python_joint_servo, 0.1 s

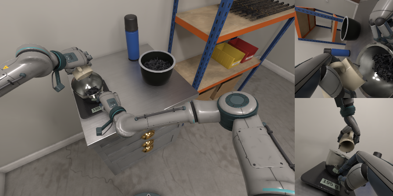R joints 86 11 70 103 -28 65 -76, 515 225 60, 45 54 -72, 70 28 65, 6, tips 15 37 122, 23 58 122, 6 58 123, -9 31 78, -18 32 70. L joints 117 78 70 111 -94 -49 -8, 614 307 177, 54 35 -77, -62 78 -8, 69, tips 15 -4 124, 21 -90 123, 3 -86 123, -13 -87 120, -28 -89 104. Torso joints 779. Camera 127 3 570, 64 2 -77, 3 -100 0
right.servo_j([1.495, 0.199, 1.222, 1.799, -0.481, 1.127, -1.334])
right.gripper.move(0.006)
right.move_thumb(0.015, 0.037, 0.122)
right.move_index(0.023, 0.058, 0.122)
right.move_middle(0.006, 0.058, 0.123)
right.move_ring(-0.009, 0.031, 0.078)
right.move_little(-0.018, 0.032, 0.070)
left.servo_j([2.036, 1.355, 1.214, 1.934, -1.639, -0.851, -0.146])
left.gripper.move(0.069)
left.move_thumb(0.015, -0.004, 0.124)
left.move_index(0.021, -0.090, 0.123)
left.move_middle(0.003, -0.086, 0.123)
left.move_ring(-0.013, -0.087, 0.120)
left.move_little(-0.028, -0.089, 0.104)
torso.move(0.779)

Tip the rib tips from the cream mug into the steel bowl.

right.servo_j([1.495, 0.199, 1.222, 1.800, -0.482, 1.129, -1.334])
right.move_thumb(0.015, 0.037, 0.123)
right.move_little(-0.017, 0.032, 0.071)
left.servo_j([2.038, 1.355, 1.215, 1.936, -1.638, -0.855, -0.144])
left.gripper.move(0.054)
left.move_thumb(0.019, -0.058, 0.106)
left.move_index(0.020, -0.059, 0.121)
left.move_middle(0.004, -0.068, 0.120)
left.move_ring(-0.012, -0.080, 0.119)
